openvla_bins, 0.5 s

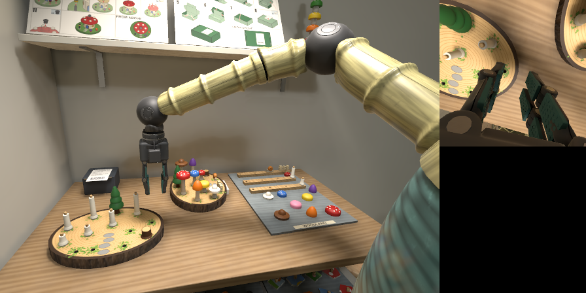R -202 121 719, -5 96 29, 95 -4 30, 36. Base. Camera 480, 4 -96 -29

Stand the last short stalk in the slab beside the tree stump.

211 120 170 129 123 125 82 128 128 128
